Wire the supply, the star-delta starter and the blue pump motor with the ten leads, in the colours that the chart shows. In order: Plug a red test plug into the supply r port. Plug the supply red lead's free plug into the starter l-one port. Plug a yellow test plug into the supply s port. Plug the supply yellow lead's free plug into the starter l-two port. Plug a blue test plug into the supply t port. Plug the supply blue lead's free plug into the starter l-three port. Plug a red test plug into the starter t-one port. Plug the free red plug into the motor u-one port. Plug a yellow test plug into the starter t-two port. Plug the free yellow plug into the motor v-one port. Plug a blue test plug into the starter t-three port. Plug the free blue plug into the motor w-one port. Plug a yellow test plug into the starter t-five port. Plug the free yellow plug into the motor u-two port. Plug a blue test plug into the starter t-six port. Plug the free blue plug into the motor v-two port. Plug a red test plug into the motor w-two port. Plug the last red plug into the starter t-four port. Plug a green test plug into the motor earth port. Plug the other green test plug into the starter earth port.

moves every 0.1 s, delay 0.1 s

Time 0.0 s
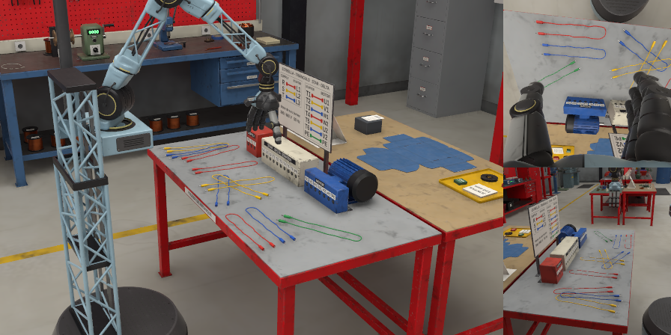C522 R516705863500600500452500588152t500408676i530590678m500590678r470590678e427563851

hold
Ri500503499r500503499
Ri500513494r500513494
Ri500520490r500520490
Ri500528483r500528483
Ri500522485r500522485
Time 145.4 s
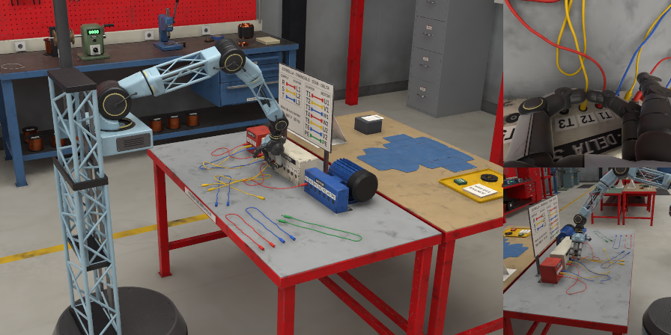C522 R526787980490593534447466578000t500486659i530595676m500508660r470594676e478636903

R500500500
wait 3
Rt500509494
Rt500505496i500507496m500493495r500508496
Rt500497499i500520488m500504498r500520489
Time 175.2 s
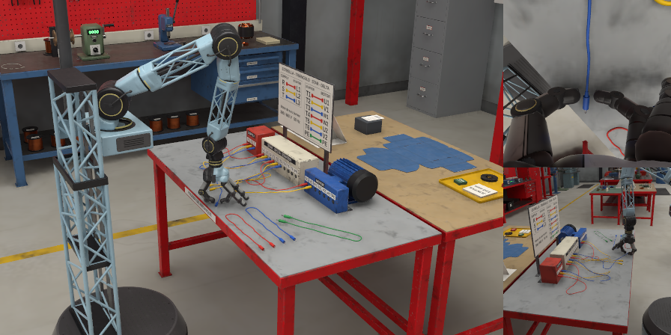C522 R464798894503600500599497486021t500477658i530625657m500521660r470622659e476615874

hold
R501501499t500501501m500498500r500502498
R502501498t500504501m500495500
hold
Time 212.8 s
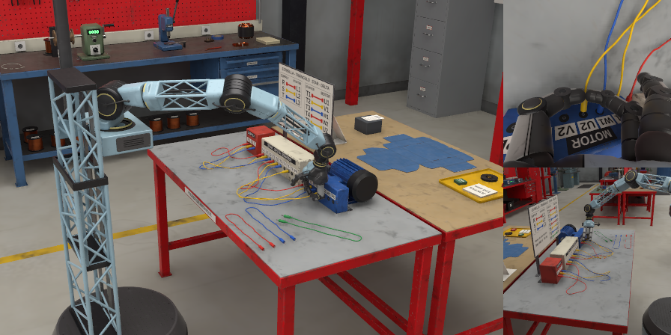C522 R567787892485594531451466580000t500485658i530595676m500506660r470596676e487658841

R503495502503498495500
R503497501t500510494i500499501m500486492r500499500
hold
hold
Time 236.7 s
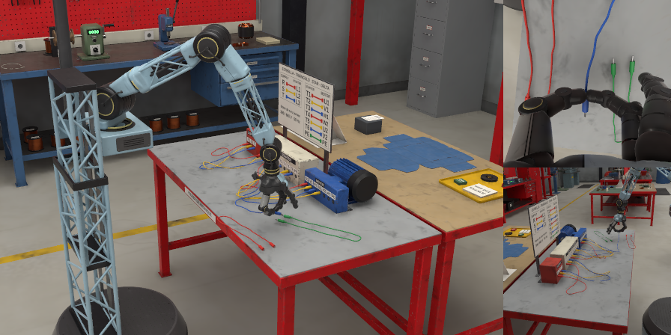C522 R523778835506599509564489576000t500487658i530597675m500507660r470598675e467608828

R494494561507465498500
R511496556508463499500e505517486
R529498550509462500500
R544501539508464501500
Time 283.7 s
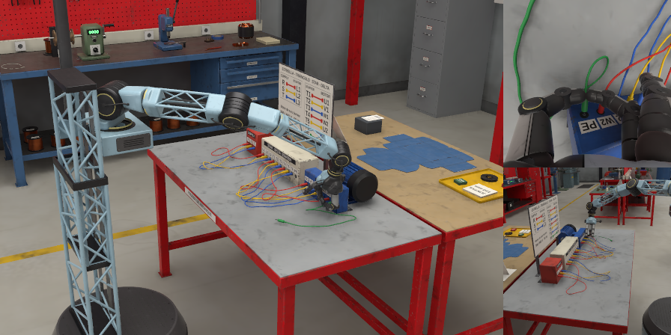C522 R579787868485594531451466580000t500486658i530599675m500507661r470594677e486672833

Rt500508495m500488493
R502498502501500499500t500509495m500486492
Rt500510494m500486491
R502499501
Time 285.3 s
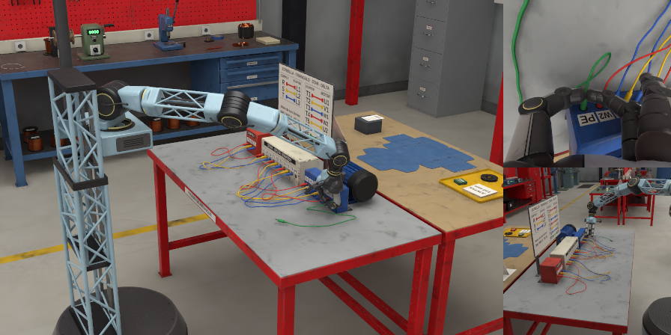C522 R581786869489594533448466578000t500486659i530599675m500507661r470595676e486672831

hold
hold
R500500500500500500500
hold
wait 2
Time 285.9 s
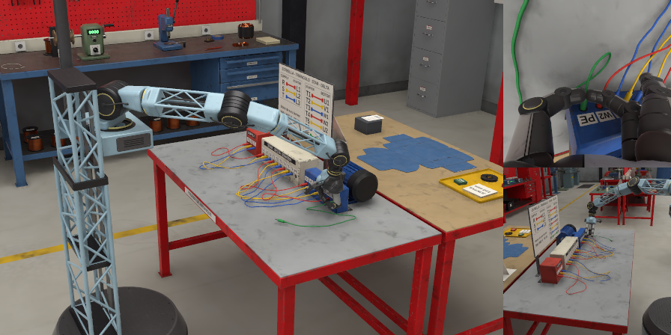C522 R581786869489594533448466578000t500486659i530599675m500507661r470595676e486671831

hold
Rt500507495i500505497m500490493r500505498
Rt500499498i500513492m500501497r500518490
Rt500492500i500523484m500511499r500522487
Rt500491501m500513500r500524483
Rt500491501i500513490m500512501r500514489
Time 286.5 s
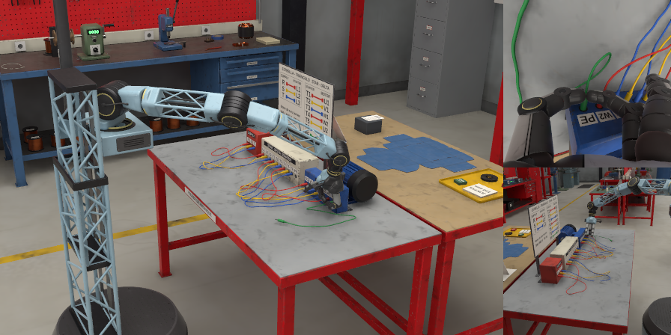C522 R581787869489594533447466578002t500484658i530611668m500510659r470609668e486671831

Rt500495500i500506495m500506501r500508493
Rt500499499m500502500
R500499500i500501499r500502499
R500493498
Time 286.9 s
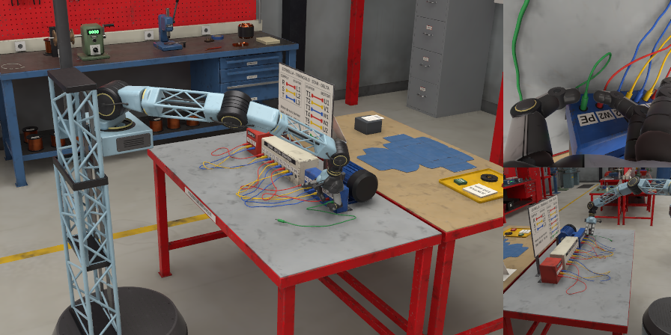C522 R581786869489594533447466578021t500477658i530624657m500521660r470624657e486671831

R499484495
R490477489498499500500
R478474483494499501500i500502498
R470479482492508502500
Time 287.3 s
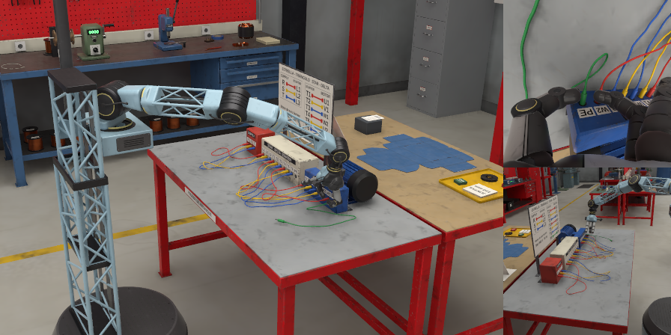C522 R579781866489594532447467578020t500477658i530623658m500521660r470625657e485665828

R468487485492521503500
R471494488493531502500
R477496490495537502500
R482497492497540502500
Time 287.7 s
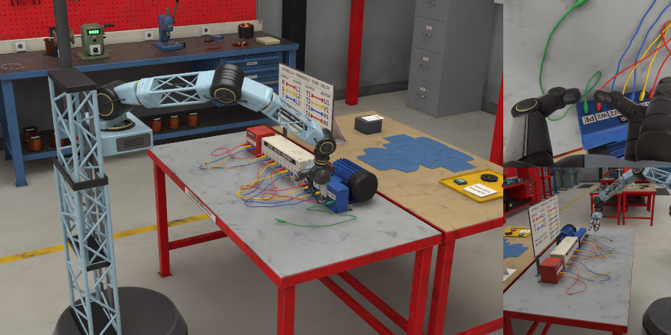C522 R567775860494597523471476593020t500477658i530623659m500521660r470625657e479642822

R485498494498540501500
R486499495498540501500
R487499496498540501500
R488499497498540501500
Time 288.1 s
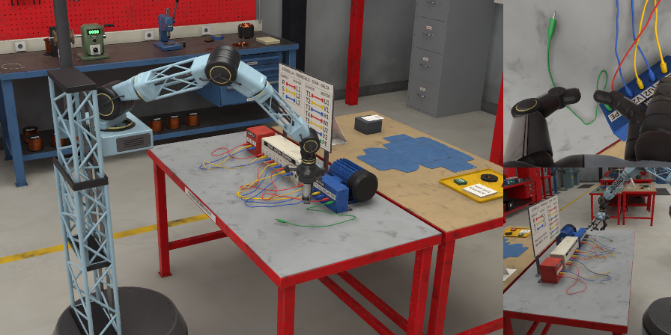C522 R560774857506598520530480593020t500477658i530623659m500521660r470625657e475626826

R488499497498540501500
R488499496498540502500
R489499496498540502500
R490500497499540502500
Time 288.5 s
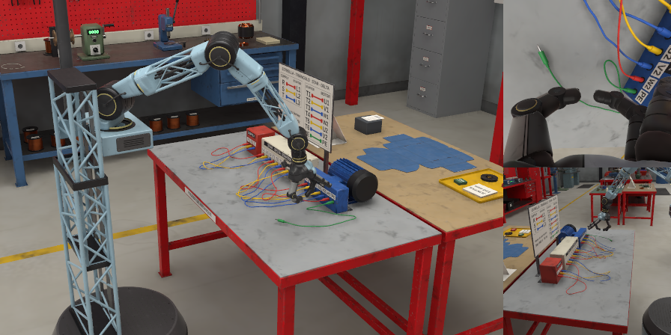C522 R555774855513598511579483559020t500477658i530623659m500521660r470625657e475616840

R489500497499540502500
R489500496499540502500
R489500497499540502500
R489501497499540503500
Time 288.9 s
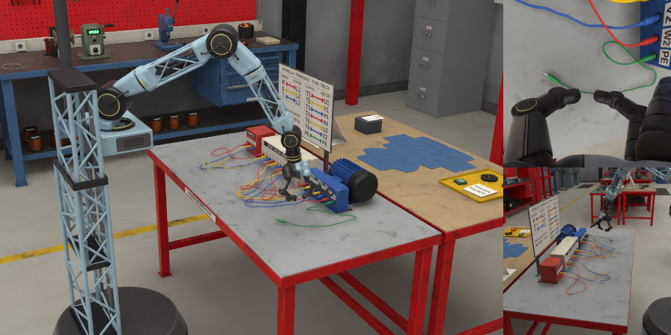C522 R551774853515599502599485503020t500477658i530623659m500521660r470625657e474611858

R490501497500540503500
R490502497500540502500
R490503497501540502500
R491504497501540502500
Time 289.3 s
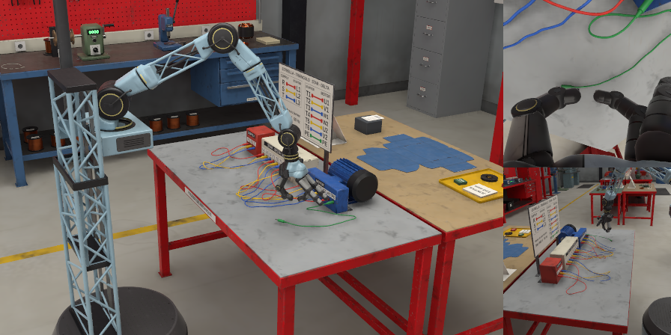C522 R546775851510599495583489446020t500477658i530623659m500521660r470625657e475612873

R491505496501540502500
R491505496501540501500
R490505496501540501500
R490505496502540501500
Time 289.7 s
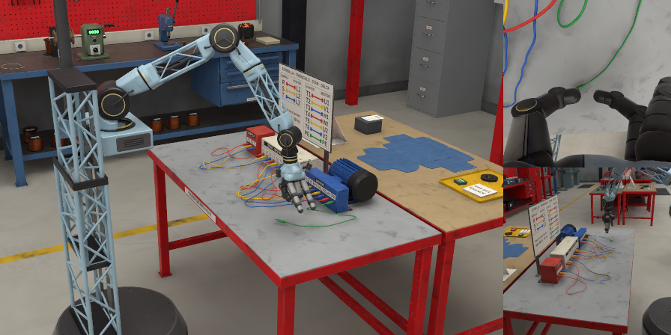C522 R542776849504600493537492407020t500477658i530623659m500521660r470625657e475616884

R491505496502540500500
R491506496502539500500
R491506496502537500500
R493505496501531499500
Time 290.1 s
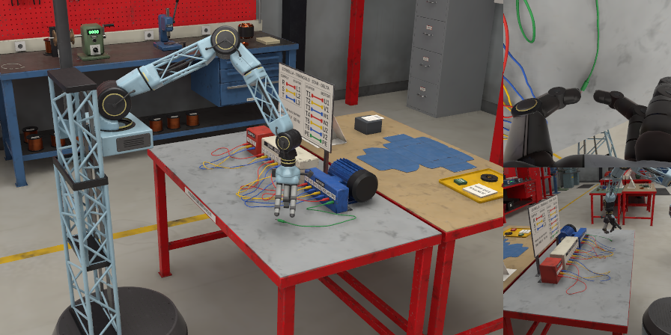C522 R538779848499600496478496403020t500477658i530623659m500521660r470625657e476620890

R495504497501522499500
R497502498500512500500
R499501499500504500500
hold
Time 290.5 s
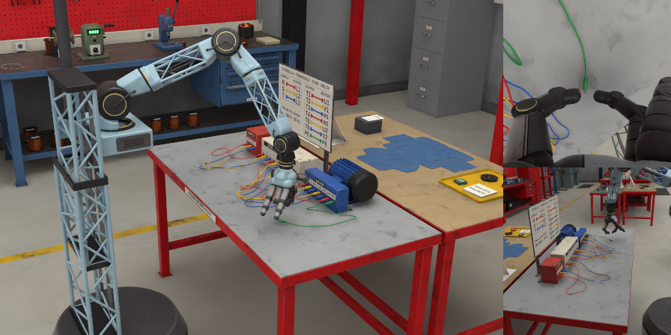C522 R536780846499600497445497416020t500477658i530623659m500521660r470625657e476622893

hold
hold
hold
R500506500
R500513499
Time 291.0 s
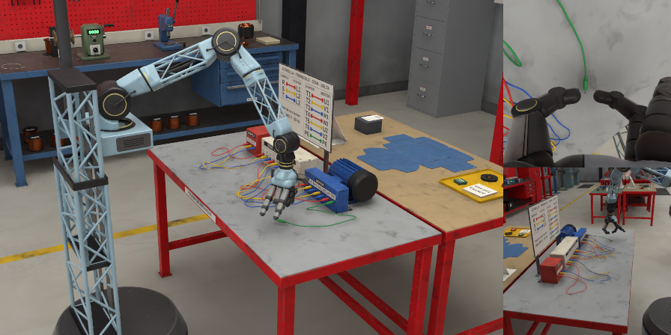C522 R536781847499600497445497417020t500477658i530623659m500521660r470625657e476622892

R501524499500499500500
R502531499500498500500
R502531499
R501525499500499500500
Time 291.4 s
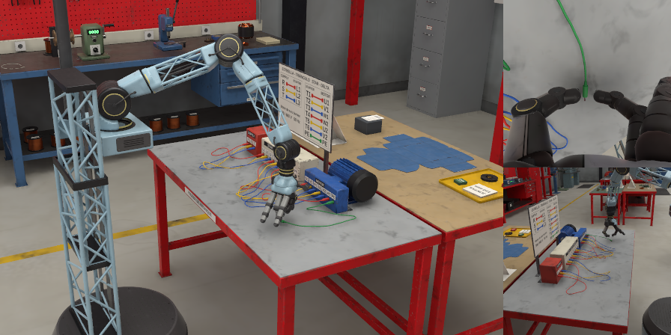C522 R536790846499600497446497416020t500477658i530623659m500521660r470625657e480629891

R500517500
R499511500
hold
R500501500
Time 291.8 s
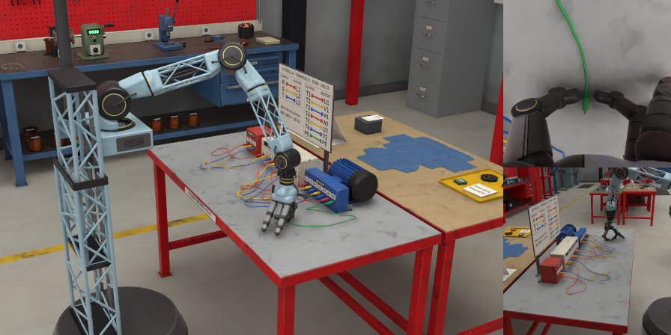C522 R536798846498600497447497415020t500478658i530623659m500521660r470625657e482636889

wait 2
Rt500503500i500502498m500497500
R501501499t500504500m500495500
hold
Rt500503501m500495500
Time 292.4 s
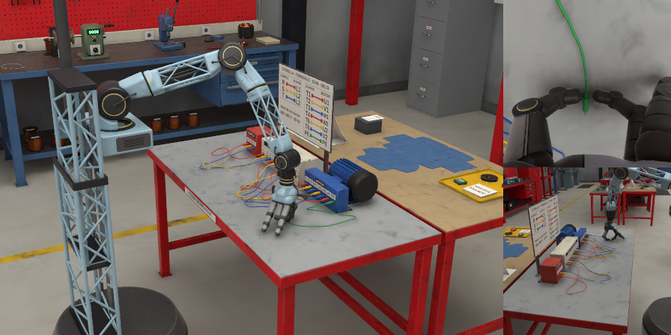C522 R537798846499600498447497415016t500480657i530622659m500519660r470625657e482636889

Rt500503501m500495500
Rm500495500
Rt500503500m500495500
Rt500504500m500495500
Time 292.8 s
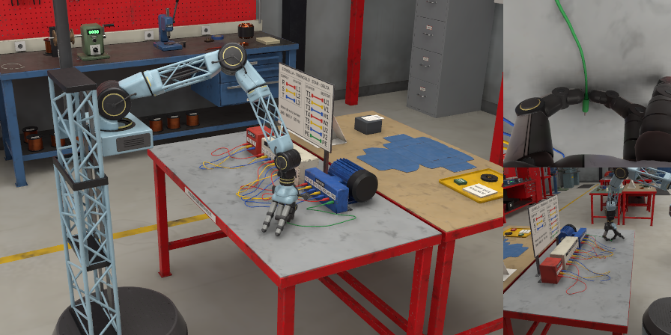C522 R537798846499600498447497415006t500483658i530622660m500513660r470625657e482636889

Rm500495500
Rt500499500m500499500
Rt500502499i500501499m500494497r500499501
Ri500499500r500496503
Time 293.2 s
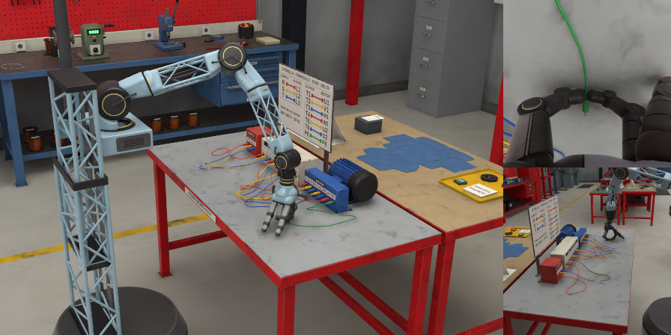C522 R537798846499600497447497415001t500485658i530622660m500509661r470625657e482636889

R500496501t500503499i500498501r500495504
R500490500i500499501r500496503
R500481500i500501499r500494505
R499475500t500503499i500501499m500495498r500492506
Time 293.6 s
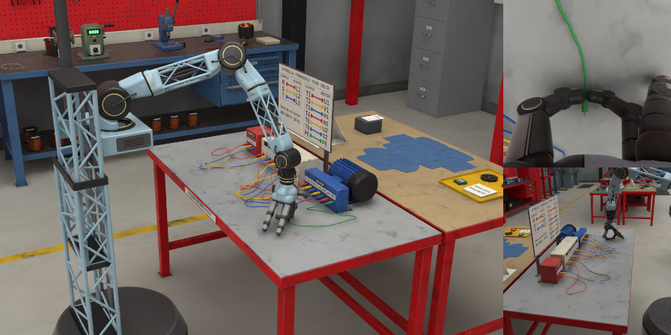C522 R537796846499600497447497415000t500486657i530616665m500507660r470620661e482634889

R500478500i500496503m500495497r500492506
R500485500t500504498i500492506r500492505
R500493500r500492505
Ri500493505m500494497r500492505
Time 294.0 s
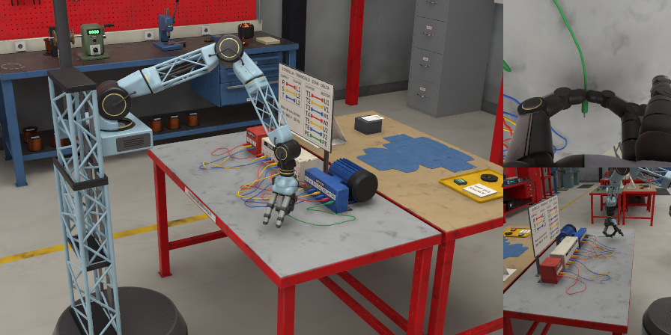C522 R537788846499600497447497415000t500486658i530614666m500507660r470611667e479628890

Rr500492505
Ri500497502r500492505
R500500501500499500500
R499498504500494500500
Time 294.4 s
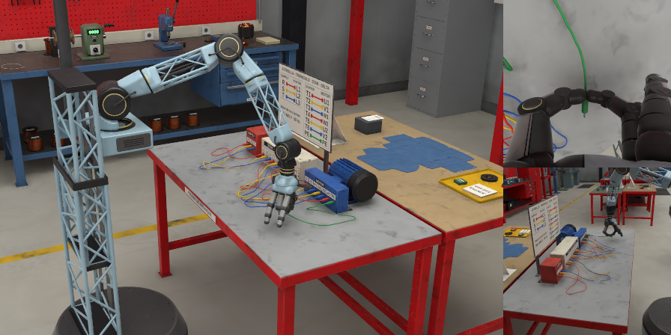C522 R537787846499600497447497415000t500486658i530607671m500507660r470602673e479628891

R499495508499488500500
R498492515498478501500
R498490522497469501500t500505498m500492496
R497489526497463500500t500506497m500491495
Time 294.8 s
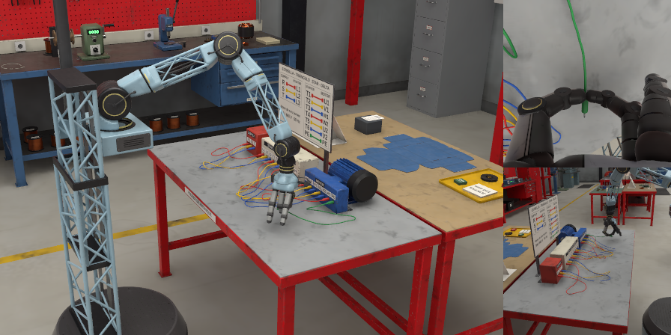C522 R536785849499600496464496407000t500486658i530607671m500507660r470599675e478625892

R496490527497460500500m500490494
R495492528497460500500t500508496m500488493
R496494530497460499500t500509495m500487492
R496496530497460499500
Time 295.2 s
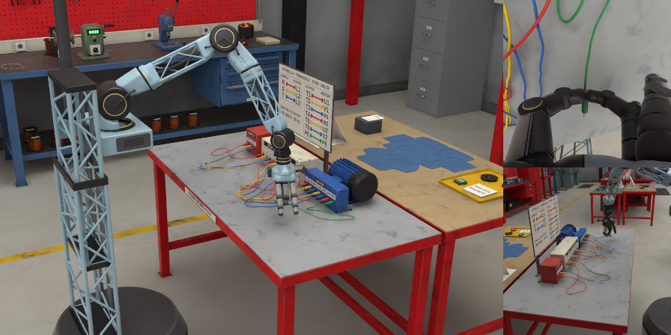C522 R535781861503600492521491403000t500486658i530607671m500507660r470599675e473617895

R495497529498460499500
R495498530499460498500
R496498530499460497500
R495499529499460497500
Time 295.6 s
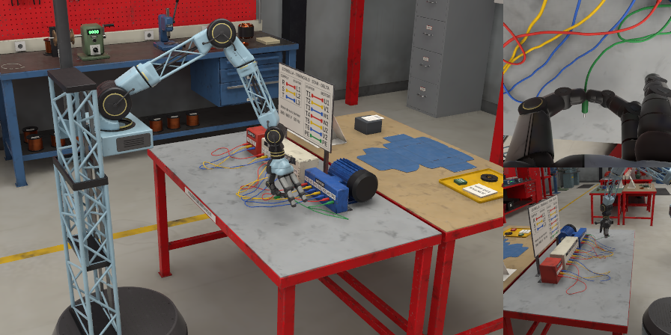C522 R533780874511599492573487432000t500487658i530607671m500507660r470599675e470611893

R496499530499460497500
R495499529500460497500
R495498529501460497500
R496498528501460498500
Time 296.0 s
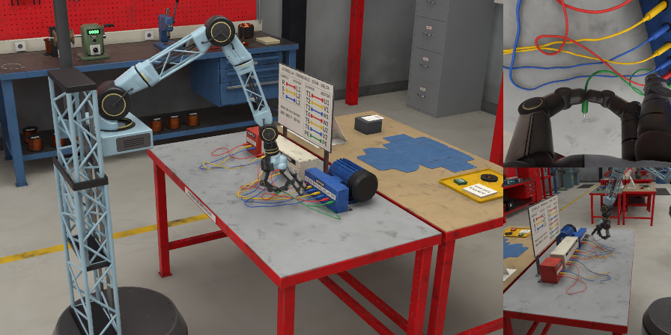C522 R531780887518598499597482487000t500487658i530607671m500507660r470599675e470607886

R497499528502460498500
R496499528503460498500
R496499527503460498500
R497499528503460498500
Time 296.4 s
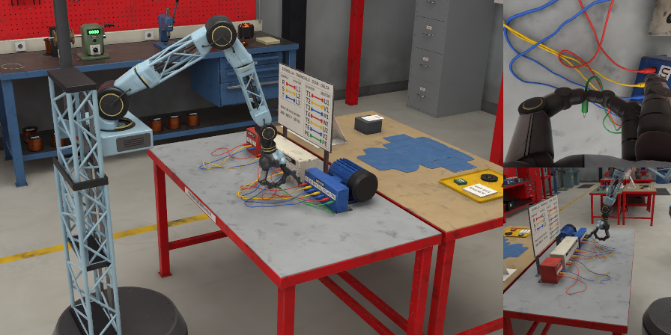C522 R530779899518598512587478544000t500487658i530607671m500507660r470599675e472607873

R498500529504460498500
R497500528504460499500
R498499527504460500500
R498500528504460500500
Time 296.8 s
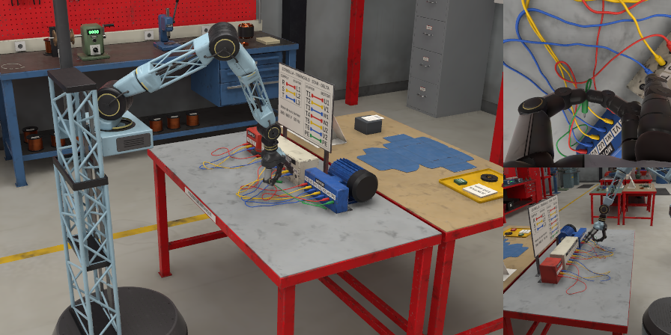C522 R528779912510596525545474585000t500487658i530607671m500507660r470599675e476613857

R500502529504460501500
R503504529504460501500
R508507530504462502500
R519514528503468502500
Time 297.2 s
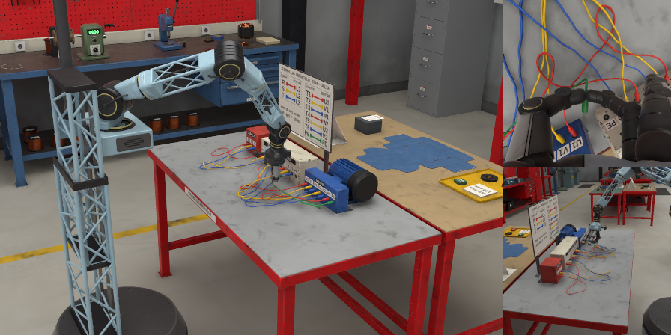C522 R528779925493595530488469594000t500487658i530607671m500507660r470599675e481630844

R528520524502476501500
R526519517501487501500
R518512510500495500500
R509505505t500507496i500499500m500488493
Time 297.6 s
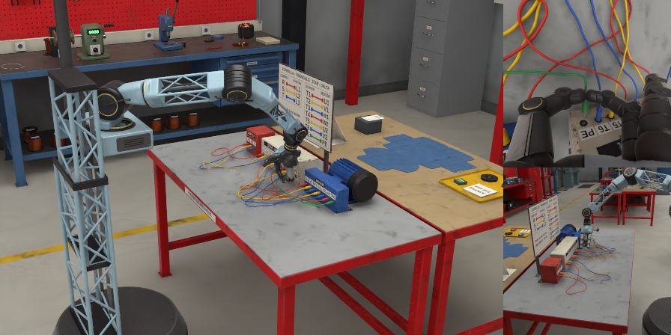C522 R537786935479594528456465583000t500487658i530607671m500507660r470599675e488652849

Rt500505498m500492496r500499500
Rt500504498i500498501m500493496
Ri500495503
Rr500498501
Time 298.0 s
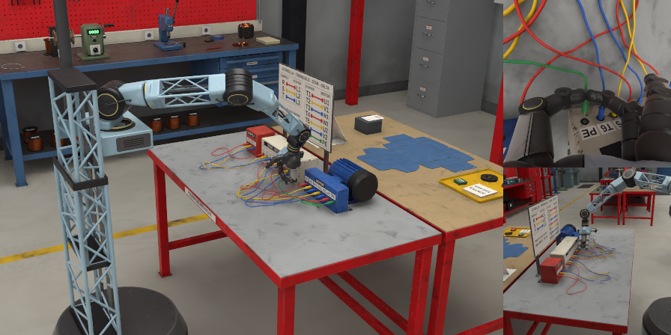C522 R540787936479594528455466582000t500486658i530605671m500507661r470597675e488655851

R500500500
hold
R501500501
R502500502
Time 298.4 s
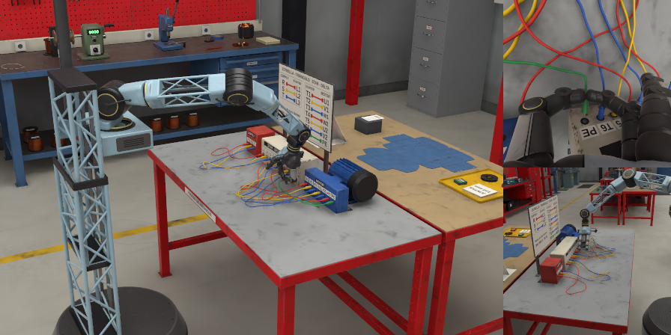C522 R540787936480594528455466583000t500486658i530601674m500507661r470596676e488654851

R503500503
R504500503
R504501503
R504502503
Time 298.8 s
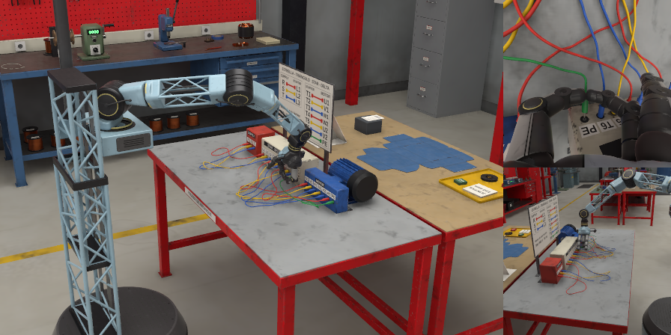C522 R541787937480594528455466583000t500486658i530601674m500507661r470596676e488655852

R504502503
R504502503
R504501503
R504500502501499498500
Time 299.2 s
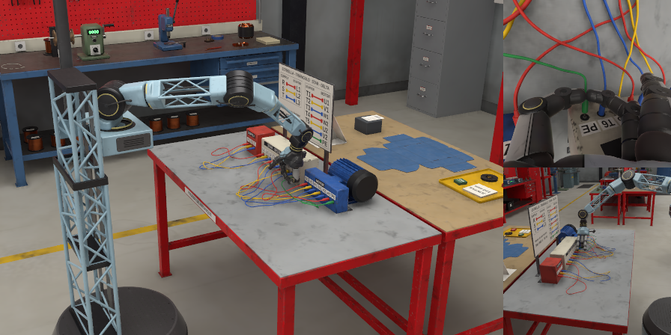C522 R543788938479594528455466583000t500486658i530601674m500507661r470596676e489657854

R504498502503498495500
R504495501505498493500t500505497m500491495
R503494501505497492500t500507496m500490494
R503494501505497493500m500488493
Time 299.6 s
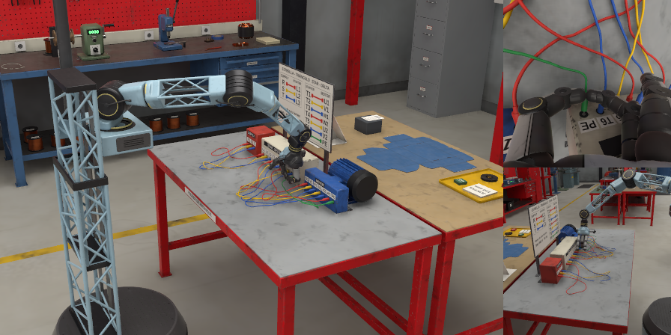C522 R544787939485594531450466580000t500486659i530601674m500507661r470595676e488656852

R504495502t500509495m500487492
R504497501501500498500t500510493m500486491
R503499502
hold
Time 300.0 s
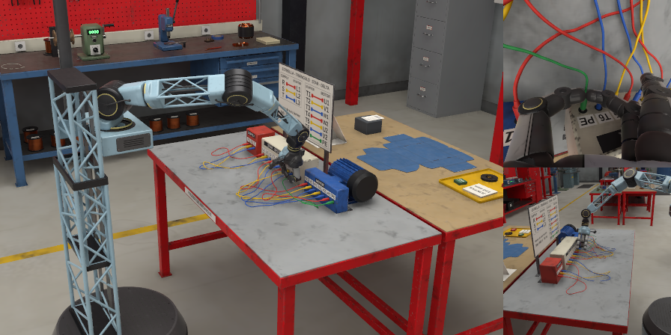C522 R545787939489593534448466578000t500486659i530601674m500507661r470595676e488654848

hold
hold
R503498502
R505498503
R507498504
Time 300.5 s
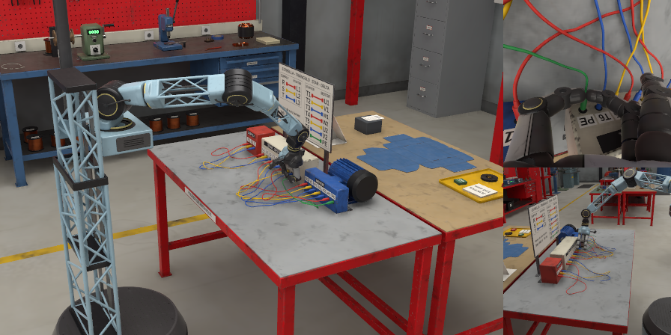C522 R545787939489593534448466578000t500486659i530601674m500507661r470595676e488654849

R508498505
R509498505
R507499504
R506498503
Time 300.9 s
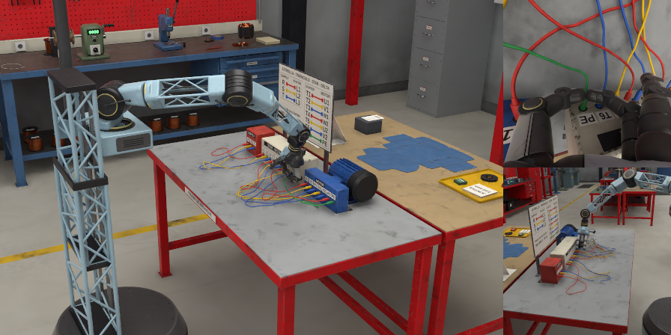C522 R546787940489593534448466578000t500486659i530601674m500507661r470595676e488655850

R504498502
R502498501
hold
hold
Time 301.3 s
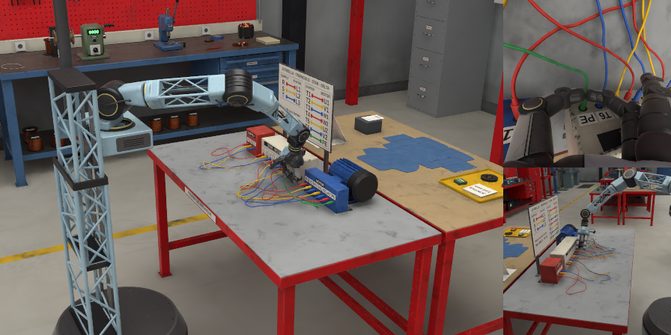C522 R546787940489593534448466578000t500486659i530601674m500507661r470595676e488655849

R500500500500500500500
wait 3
Rt500507496m500489494
Rt500503499m500496498
Rt500499500m500501500
hold
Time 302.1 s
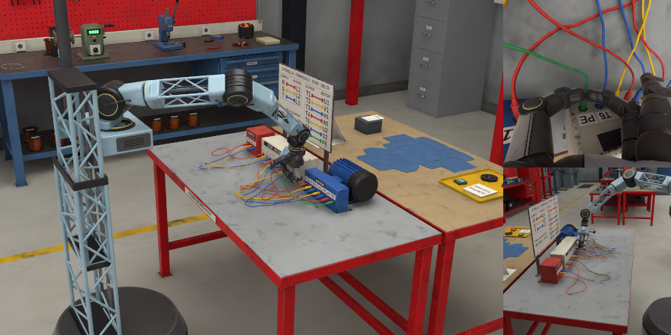C522 R546787940489593534448466578000t500485659i530601674m500507661r470595676e488655849

Rt500499500
Rt500498500m500502500
Rt500496500m500504500
Rt500492500i500508495m500508500r500510495
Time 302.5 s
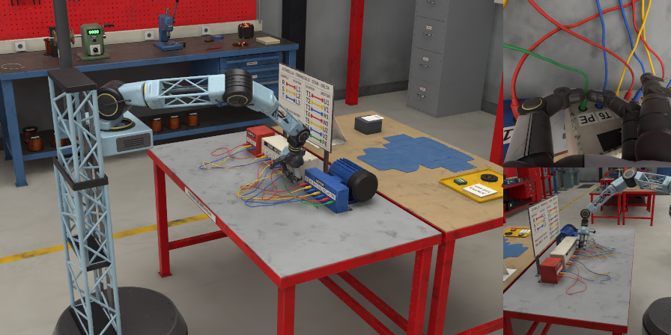C522 R546787940489593534448466578001t500484659i530601674m500509661r470595676e488655849

Rt500490499i500513491m500511500r500517490
Rt500494499i500518488r500517490
Rt500498499i500514490r500515490
Ri500511491r500513490
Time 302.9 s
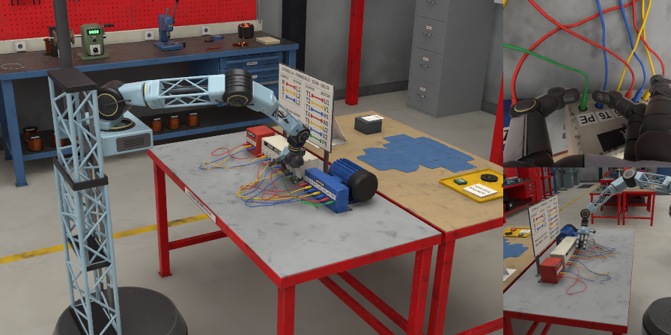C522 R546787940489593534448466578020t500476658i530616664m500519661r470612667e488655849

Rt500501500r500510492
Ri500505496
R500499500r500503497
R501493498i500505496r500501499
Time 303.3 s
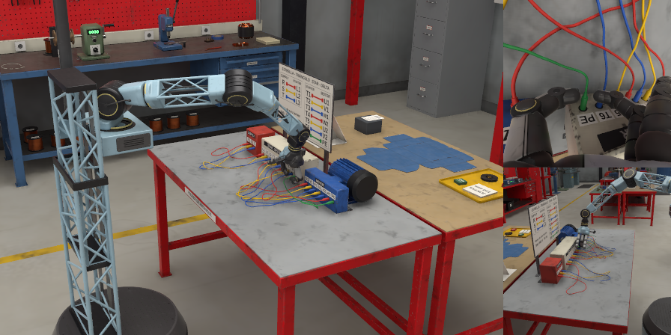C522 R546787940489593534448466578020t500477658i530621660m500520661r470624658e488655849

R501486496500499499500r500501499
R498477492497499499500r500504496
R493472490493499499500i500501499r500504497
R488469492487498498500i500502498
